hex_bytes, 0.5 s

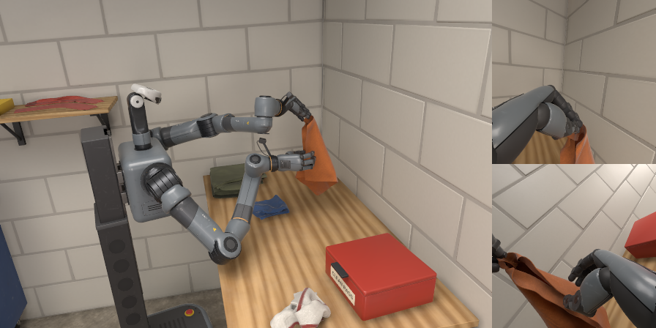R 208 539 1420, 69 5 72, 72 0 -69, 26, tips 17 25 123, 25 68 125, 6 68 125, -14 68 121. L 214 389 1456, 77 62 16, -8 35 -93, 0, tips 14 -42 124, 23 -45 123, 6 -53 126, -13 -48 121. Base. Camera 844, -2 37 93, 100 6 0

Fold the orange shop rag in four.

7B679784476F7B3802BAD800800800800800800800800800800800800800800800800800800FFF800800800800800800800800800800800800800800800
